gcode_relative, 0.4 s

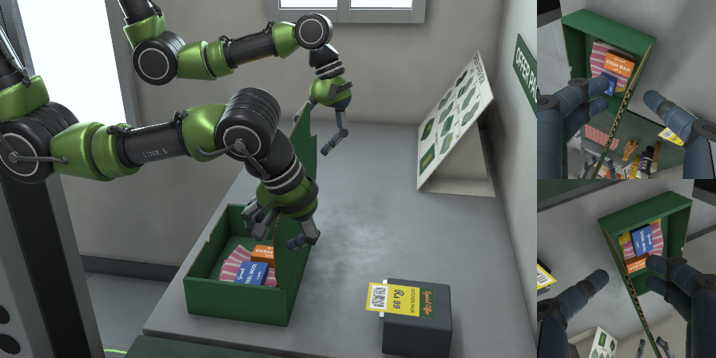R 541 -170 229, -25 38 -89, -94 13 31, 36, tips 0 -27 145, 12 27 146, -12 27 146. L 539 180 230, -25 -38 -89, 94 14 -32, 34, tips 0 26 146, 12 -25 146, -12 -25 146. Base. Camera 727 -882 724, -23 85 -47, 97 24 -5

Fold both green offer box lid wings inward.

T1 G91 G1 X0.0 Y0.0 Z0.0 A0.0 B0.0 C0.0 S24.4
T1 M100 (thumb) 0.0 -1.9 2.8
T1 M100 (index) 0.0 -0.5 1.8
T1 M100 (middle) 0.0 0.5 1.8
T2 G91 G1 X0.0 Y0.0 Z0.0 A0.0 B0.0 C0.0 S25.1
T2 M100 (thumb) 0.0 -4.6 0.2
T2 M100 (index) 0.0 4.3 0.9
T2 M100 (middle) 0.0 4.2 1.1
